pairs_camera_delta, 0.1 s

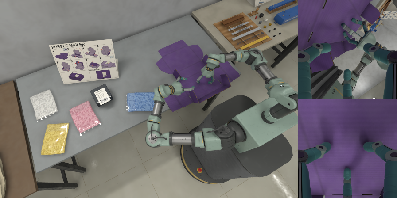R 419 -149 1359, 0 44 90, -2 90 -44, 73, tips 0 -45 147, 39 22 146, -38 22 146. L 261 -91 1210, 78 -21 58, -29 -96 3, 73, tips 0 44 146, 39 -22 147, -38 -22 147. Base. Camera 1978, 0 -43 -90

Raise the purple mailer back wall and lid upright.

R: position x=+1 y=+9 z=+16 rotation rx=+0.4 ry=+0.1 rz=+0.1 grip=+3 thumb thumb_x=+0 thumb_y=+1 thumb_z=+0 index index_x=-3 index_y=+3 index_z=+1 middle middle_x=-4 middle_y=+3 middle_z=+1 | L: position x=-22 y=-25 z=+2 rotation rx=+18.4 ry=-10.0 rz=+6.4 grip=+1 index index_x=+0 index_y=-1 index_z=+0 middle middle_x=+0 middle_y=+0 middle_z=+0 | base forward=+0 left=+0 turn_left=+0.0
